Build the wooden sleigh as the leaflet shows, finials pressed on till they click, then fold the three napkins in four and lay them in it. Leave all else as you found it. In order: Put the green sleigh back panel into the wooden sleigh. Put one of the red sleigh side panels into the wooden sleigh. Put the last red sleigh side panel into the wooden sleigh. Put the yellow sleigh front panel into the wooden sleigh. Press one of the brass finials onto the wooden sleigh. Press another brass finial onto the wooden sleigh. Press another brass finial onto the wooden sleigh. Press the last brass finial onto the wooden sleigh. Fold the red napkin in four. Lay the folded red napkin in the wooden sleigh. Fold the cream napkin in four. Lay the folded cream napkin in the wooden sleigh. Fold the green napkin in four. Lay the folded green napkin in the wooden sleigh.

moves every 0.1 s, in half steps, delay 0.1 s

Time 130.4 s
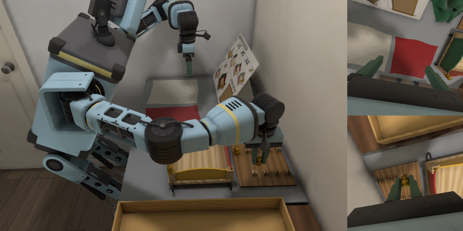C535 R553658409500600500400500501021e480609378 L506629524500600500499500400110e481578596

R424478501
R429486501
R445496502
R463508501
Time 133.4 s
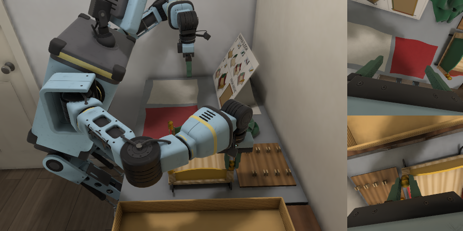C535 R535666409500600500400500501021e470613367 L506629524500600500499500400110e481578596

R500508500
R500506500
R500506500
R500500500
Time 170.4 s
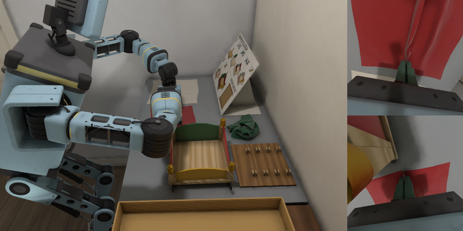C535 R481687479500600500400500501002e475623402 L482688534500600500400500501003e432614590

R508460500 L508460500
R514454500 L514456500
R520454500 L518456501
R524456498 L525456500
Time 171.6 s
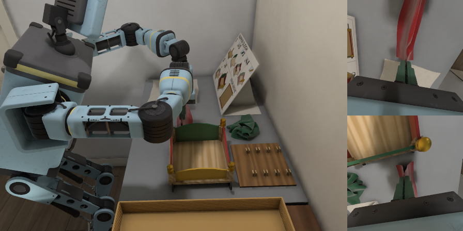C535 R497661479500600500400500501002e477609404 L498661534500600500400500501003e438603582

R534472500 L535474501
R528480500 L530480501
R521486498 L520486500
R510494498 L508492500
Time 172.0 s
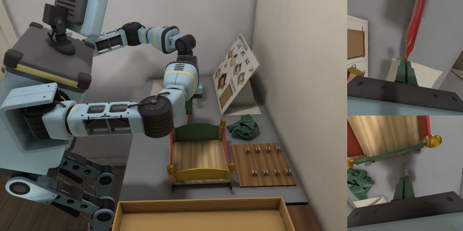C535 R503656479500600500400500501002e477607406 L504657534500600500400500501003e440601577

hold
L501500501
hold
hold
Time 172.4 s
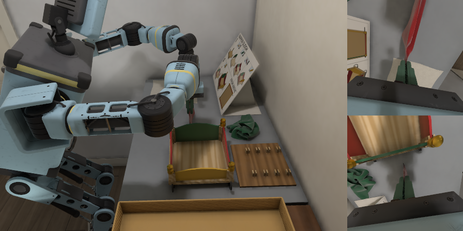C535 R503656479500600500400500501002e477607406 L505656534500600500400500501003e441601577

hold
R500500500
hold
hold
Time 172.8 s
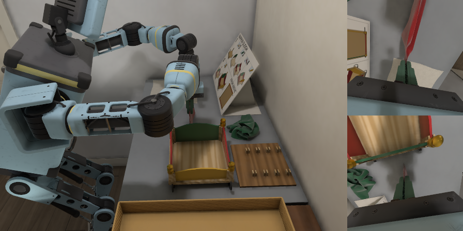C535 R503656479500600500400500501002e477607406 L505656534500600500400500501003e441601577

hold
hold
hold
hold
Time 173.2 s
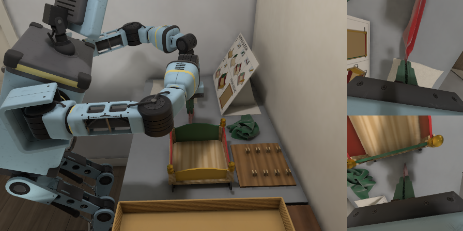C535 R503656479500600500400500501002e477607406 L504656534500600500400500501003e441601577

hold
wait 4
R497504500500500497500 L497504500501500496500
R493510502500502492500 L493510502501500493500
R487518502500502489500 L487518502501500490500e486502523
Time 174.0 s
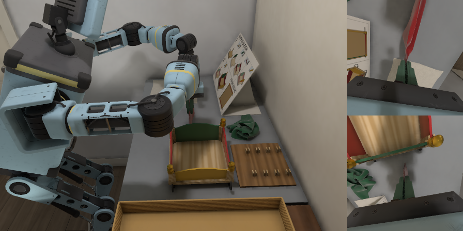C535 R503656479501600500400501501002e477607406 L504657534502600500400502501003e440601579

R484522502500500486500 L482522502500502486500e481502531
R482526502500500486500 L480524503498502484500e476504536
R480524503500500486500 L479524502500500486500
R479524502498500487500 L476524502500500489500
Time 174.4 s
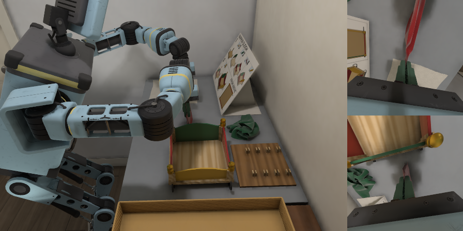C535 R499661479511599500401511502002e477609403 L501661535512599500401512502003e435602585

R477524500500500489500 L475524500500500489500
R475524500501500490500 L476524502498500490500
R475524500500500492500 L475524500500500492500
R475524500498500493500e500502500 L473522502500500492500
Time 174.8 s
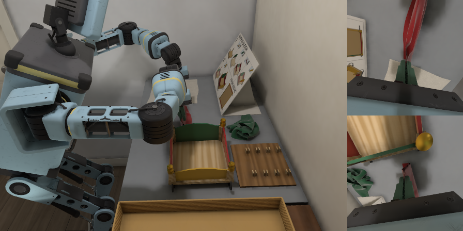C535 R494666480520598500402520502002e477611402 L495667535520598500402520502003e431605591

R473522502500500492500 L473522502500500492500
R473520502500500492500 L473522502500500492500
R473522499500500492500 L473522502500500492500
R475522500498500490500 L475522500498500493500
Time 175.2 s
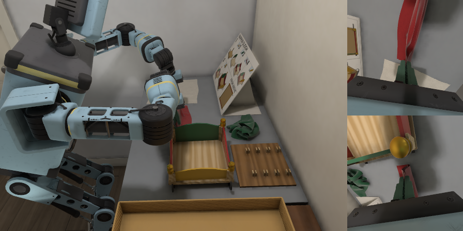C535 R488671480526597500403526502002e477613403 L490671535526596500404526502003e427607595

R475522500498500490500 L475522500498500493500
R473522502500500492500 L472522500500500492500
R472522500500500492500 L472522500500500492500
R472520500500500492500 L472520500501500493500
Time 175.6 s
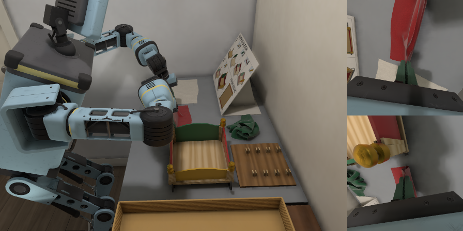C535 R483676480532595500405532502002e477615404 L484676535532595500405532502003e423610598

R472520500500500492500 L473518502500500492500
R472520500500500492500 L472520500500500492500
R472518500500500492500 L472520500500500492500
R472518500498500493500 L472518500500500492500e485508510
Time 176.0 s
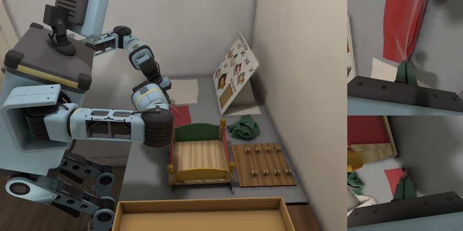C535 R476680480538592500408538502002e476618407 L478680535538593500407538502003e420613601

R470516502498500493500 L469516500500500494500
R470514502 L469514500500500497500
R472512500500500497500 L470512502500500497500
R477508500 L477508500
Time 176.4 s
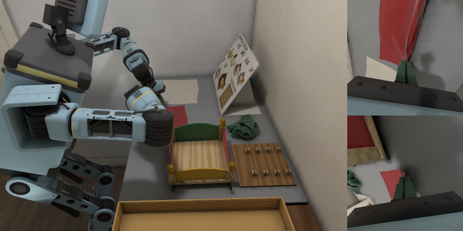C535 R470684480542591499409542502002e476621410 L471684535542591500409542502003e416615603

R483506500 L483506500
hold
R497502500
L500500500
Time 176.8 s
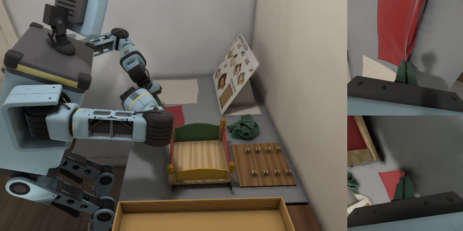C535 R467685480542591499409542502002e476622411 L469685535542591500409542502003e415616604

hold
R500498500500500500522 L500500500500500500521
hold
hold
hold
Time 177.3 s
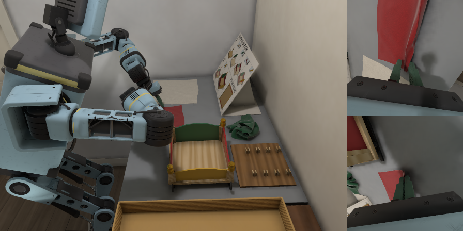C535 R467684480542591499409542502002e476622411 L469685535542591500409542502024e415616604

hold
hold
hold
R497490500 L500496500
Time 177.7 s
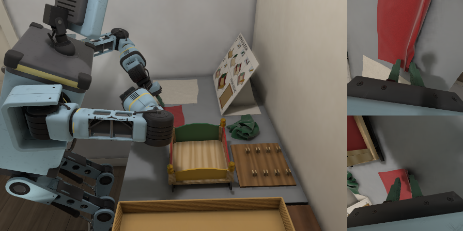C535 R467684480542591499409542502024e476622411 L469685535542591500409542502024e415616604

R494478500 L499490499500500503500
R493462504499494501500 L499482501500500506500
R494454511496486504503 L499476501500500508500
R502460518494478509500 L501472501500500511500
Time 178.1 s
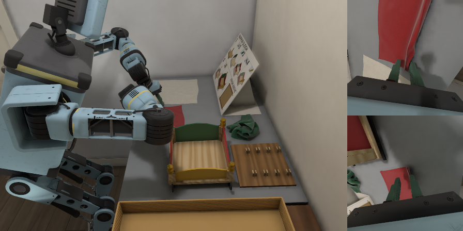C535 R466679481542591500409542499024e477617412 L468682536540592500408540502024e416613604

R509470523492472511500 L503472503500500511508
R512476522489468514500 L507474504500500511500
R513476524489466514500 L510474507500500511509
R513478524490466513500 L511476508500500511500
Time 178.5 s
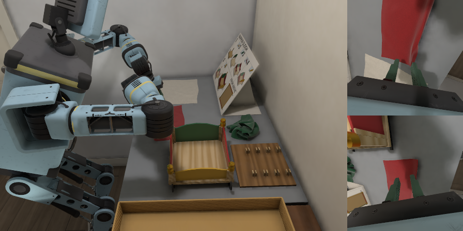C535 R468672486533594501409533476027e477612413 L469676536532595500405532502037e417609603

R513476524490466513503 L513476510499500510505
R512476522490466513500 L514478508499500510500e506478497
R512478522490468513500e500476514 L516478510502500510505
R512480522490468513500 L516478510502500510500
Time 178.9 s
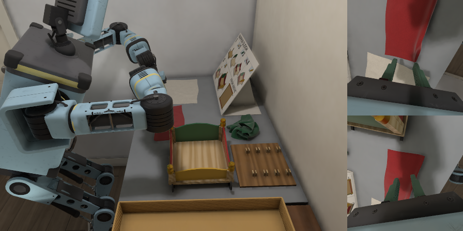C535 R470667490524597502415522452030e477608415 L472671538524597499403524501047e418605602

R513480524492466511500 L514476511500500511505
R513492521493464510500 L513480510500500511500
R514498520496464507500 L516478510502500510506
R513504518496464507500 L514480511502500510500
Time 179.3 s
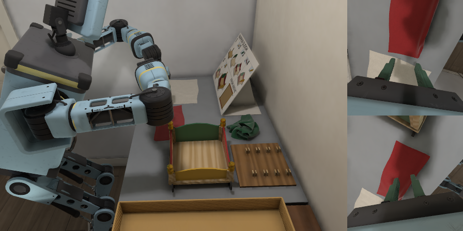C535 R473664495516599501429512430030e477606419 L475666540517599500401517502058e420602601

R512506520497464506500 L516480513499500510507
R512506520497464506500 L517484517499500510500
R512506520496464507500 L516490521500500508508
R513506518497464509500 L516498524502500507500
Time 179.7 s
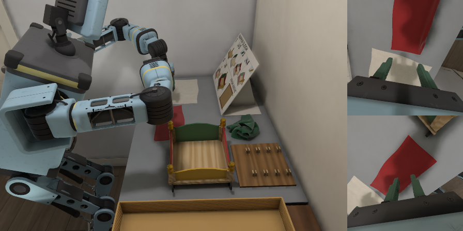C535 R476665499511599502450507414030e477607422 L479662544509600500400509502072e421601600

R513506518499464507500 L514502525502500507507
R513506518497464506500 L514504525502500507500
R512506520497464506500 L514504525500500506507
R510506518497464506500 L513506524500500506500
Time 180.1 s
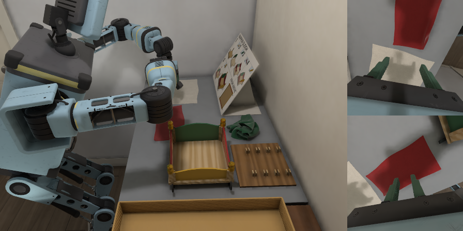C535 R478666503505600501474503403030e476609426 L482663549504600500400504502086e422602599

R510506515497468506500 L512506522500500506503
R509504511497476506500 L509504517
R506502508499484504500 L507502513
R504500504499490501500
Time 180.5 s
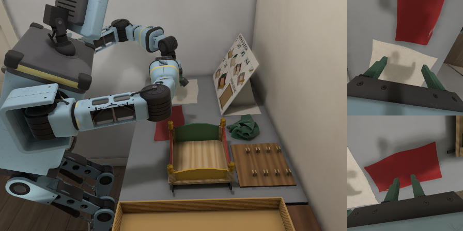C535 R480667507501600500495500400030e475610429 L484664553501600500400501502090e422602599

R501500501500496500500
hold
hold
R499510501500500500504
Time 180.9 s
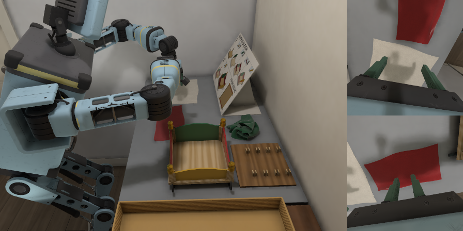C535 R481668507500600500498500400030e475610430 L484664554501600500400501502090e422603599

R496524504500500500511
R494540509
R493552510
R494558509
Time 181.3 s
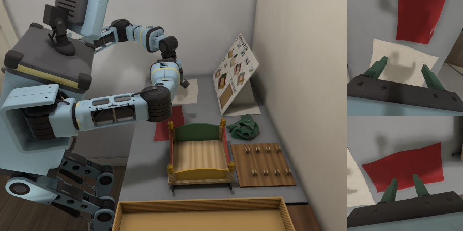C535 R480674508500600500498500400041e475614431 L484664554501600500400501502090e422603599

R497558503
R500546500
R499532499
R500516500
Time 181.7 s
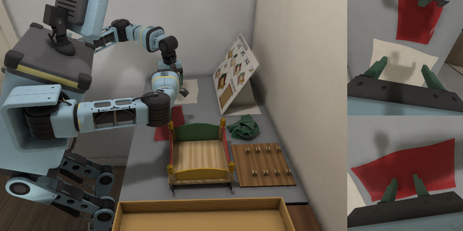C535 R479685509500600500498500400041e474620432 L484664554501600500400501502090e422603599

hold
hold
hold
R500502500
R500504500
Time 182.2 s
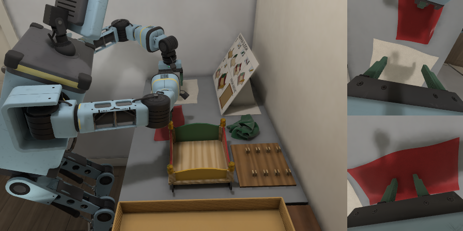C535 R479686509500600500498500400041e474620432 L484664554501600500400501502090e422602599

R500506500
R500508500
R500508500
R500508500
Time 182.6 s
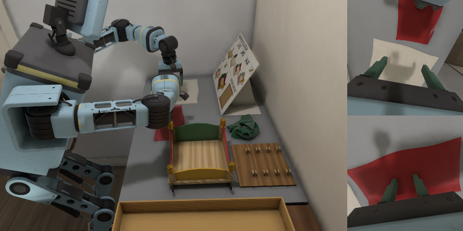C535 R479688509500600500498500400041e474621432 L484664554501600500400501502090e422603599

R500506500
R500508500
R500508500
hold
R500508500500500500493
hold
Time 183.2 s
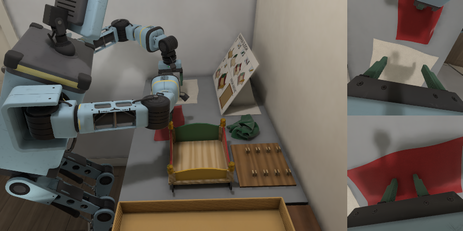C535 R479688509500600500498500400041e473621432 L484664554501600500400501502090e422603599

R500508500499500501493
hold
R499506499500500500494
hold
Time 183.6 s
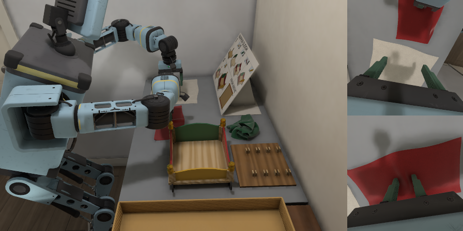C535 R479688509500600500498500400033e473621432 L484664554501600500400501502090e422603599

hold
R500508500
R500508500499500501493
hold
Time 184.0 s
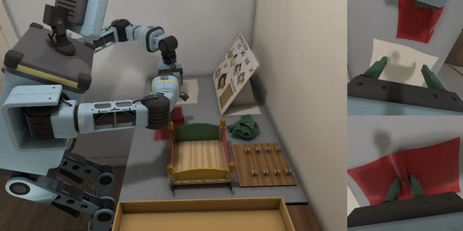C535 R479688509500600500498500400022e473621433 L484664554501600500400501502090e422603599

hold
hold
R500506497500500500495
hold
R499508499
